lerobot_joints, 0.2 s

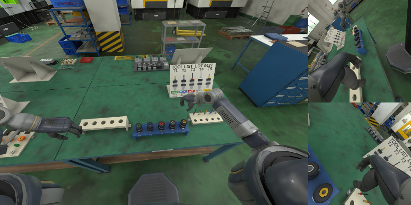R joints 68 55 -83 93 57 -61 -3, 525 -262 174, 0 1 -100, 92 40 0, 36, tips 15 21 124, 24 72 125, 6 72 125, -10 40 66, -21 39 60. L joints 94 61 -71 96 99 -101 -73, 340 373 256, 0 0 -100, -25 97 0, 40, tips 15 -19 124, 24 -74 125, 7 -74 125, -10 -40 66, -21 -39 60. Torso joints 736. Base. Camera 110 -6 743, 64 -6 -77, -9 -100 0
{"right_j1.pos": 67.5, "right_j2.pos": 54.7, "right_j3.pos": -82.8, "right_j4.pos": 92.9, "right_j5.pos": 57.2, "right_j6.pos": -60.6, "right_j7.pos": -3.5, "right_grip.pos": 37, "right_thumb_x.pos": 15.2, "right_thumb_y.pos": 21.3, "right_thumb_z.pos": 124.0, "right_index_x.pos": 23.8, "right_index_y.pos": 72.2, "right_index_z.pos": 125.1, "right_middle_x.pos": 6.1, "right_middle_y.pos": 72.1, "right_middle_z.pos": 125.3, "right_ring_x.pos": -9.7, "right_ring_y.pos": 40.2, "right_ring_z.pos": 65.9, "right_little_x.pos": -21.3, "right_little_y.pos": 39.3, "right_little_z.pos": 59.6, "left_j1.pos": 93.7, "left_j2.pos": 60.9, "left_j3.pos": -71.2, "left_j4.pos": 96.0, "left_j5.pos": 98.8, "left_j6.pos": -101.2, "left_j7.pos": -72.8, "left_grip.pos": 42, "left_thumb_x.pos": 14.6, "left_thumb_y.pos": -19.4, "left_thumb_z.pos": 124.0, "left_index_x.pos": 23.5, "left_index_y.pos": -74.3, "left_index_z.pos": 125.4, "left_middle_x.pos": 6.6, "left_middle_y.pos": -74.5, "left_middle_z.pos": 125.4, "left_ring_x.pos": -9.5, "left_ring_y.pos": -40.4, "left_ring_z.pos": 66.4, "left_little_x.pos": -21.0, "left_little_y.pos": -38.7, "left_little_z.pos": 59.8, "t1.pos": 735.9, "forward.pos": 0.0, "left.pos": 0.0, "turn_left.pos": 0.0}

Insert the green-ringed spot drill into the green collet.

{"right_j1.pos": 70.9, "right_j2.pos": 55.4, "right_j3.pos": -81.3, "right_j4.pos": 85.0, "right_j5.pos": 65.6, "right_j6.pos": -58.6, "right_j7.pos": -17.8, "right_grip.pos": 38, "right_thumb_x.pos": 15.3, "right_thumb_y.pos": 20.8, "right_thumb_z.pos": 124.0, "right_index_x.pos": 23.6, "right_index_y.pos": 72.8, "right_index_z.pos": 125.5, "right_middle_x.pos": 6.0, "right_middle_y.pos": 72.1, "right_middle_z.pos": 125.2, "right_ring_x.pos": -9.8, "right_ring_y.pos": 40.2, "right_ring_z.pos": 66.3, "right_little_x.pos": -21.0, "right_little_y.pos": 39.3, "right_little_z.pos": 59.9, "left_j1.pos": 93.6, "left_j2.pos": 61.0, "left_j3.pos": -71.2, "left_j4.pos": 96.0, "left_j5.pos": 98.8, "left_j6.pos": -101.2, "left_j7.pos": -72.8, "left_grip.pos": 42, "left_thumb_x.pos": 14.7, "left_thumb_y.pos": -19.0, "left_thumb_z.pos": 124.0, "left_index_x.pos": 23.6, "left_index_y.pos": -73.9, "left_index_z.pos": 125.4, "left_middle_x.pos": 6.7, "left_middle_y.pos": -74.4, "left_middle_z.pos": 125.4, "left_ring_x.pos": -9.6, "left_ring_y.pos": -40.5, "left_ring_z.pos": 65.9, "left_little_x.pos": -21.3, "left_little_y.pos": -39.1, "left_little_z.pos": 59.4, "t1.pos": 735.6, "forward.pos": -0.1, "left.pos": -0.1, "turn_left.pos": 0.0}
